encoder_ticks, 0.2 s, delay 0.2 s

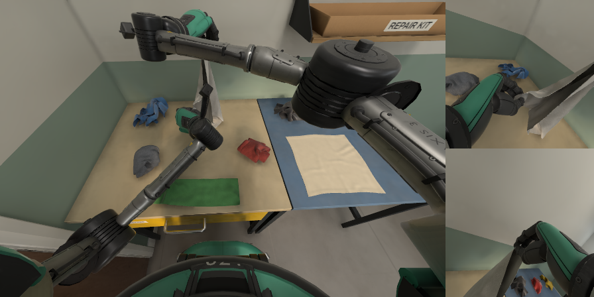R joints 98 -6 -87 65 11 -97 88, 660 58 1130, 60 -30 -74, 66 -33 68, 0, tips 15 49 120, 22 55 125, 4 54 125, -13 50 122, -28 52 109. L joints 28 13 -43 109 -38 -91 133, 571 101 944, 84 -18 -50, -21 -98 0, 0, tips 16 -48 121, 21 -58 125, 4 -53 123, -12 -52 122, -28 -54 109. Torso joints 254. Base. Head 0 46. Camera 128 0 1300, 61 0 -79, 0 -100 0
3168,1982,1056,2785,2171,939,3050,0,15,49,120,22,55,125,4,54,125,-13,50,122,-28,52,109,2372,2193,1562,3293,1620,1012,3563,0,16,-48,121,21,-58,125,4,-53,123,-12,-52,122,-28,-54,109,254,0,0,2048,2048,2571

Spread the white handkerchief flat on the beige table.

3168,1982,1056,2785,2171,939,3050,0,19,66,111,20,40,118,5,47,121,-13,50,122,-27,52,109,2372,2193,1562,3293,1620,1012,3563,0,19,-68,110,20,-42,119,4,-49,121,-12,-52,122,-28,-54,109,254,0,0,2048,2048,2572
